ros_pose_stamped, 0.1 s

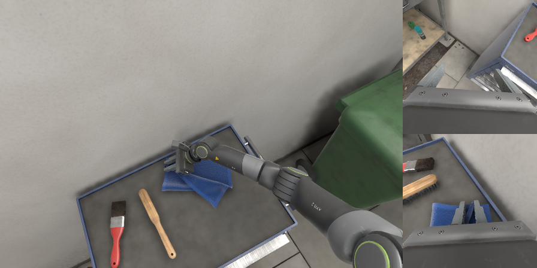R 653 -437 994, 72 26 -64, 34 -94 0, 18. L 571 267 1062, 58 -29 -76, -25 -95 17, 110. Camera 342 -144 1906, 22 -44 -87, -95 -31 -8
right_pose: {position: {x: 0.6529, y: -0.4366, z: 0.9936}, orientation: {x: -0.892, y: -0.157, z: -0.417, w: 0.074}}
right_gripper: {position: 0.0185}
left_pose: {position: {x: 0.5709, y: 0.2675, z: 1.0621}, orientation: {x: 0.934, y: -0.091, z: 0.323, w: 0.122}}
left_gripper: {position: 0.1100}

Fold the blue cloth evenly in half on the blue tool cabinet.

right_pose: {position: {x: 0.6524, y: -0.4365, z: 0.9953}, orientation: {x: -0.893, y: -0.157, z: -0.416, w: 0.074}}
right_gripper: {position: 0.0305}
left_pose: {position: {x: 0.5712, y: 0.2676, z: 1.0618}, orientation: {x: 0.934, y: -0.091, z: 0.324, w: 0.122}}
